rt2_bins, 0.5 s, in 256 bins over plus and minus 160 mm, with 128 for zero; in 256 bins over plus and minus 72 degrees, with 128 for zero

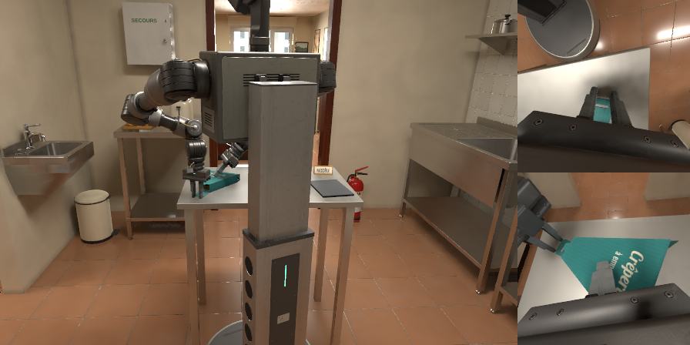R 476 12 57, 9 67 -73, 99 -14 0, 0. L 365 136 12, 0 0 -100, 72 70 0, 24. Base. Camera -1048 528 604, 85 -41 -32, -43 -90 2

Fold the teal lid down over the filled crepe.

0 128 128 126 127 128 129 254 130 125 131 128 128 128 200 128 128 128
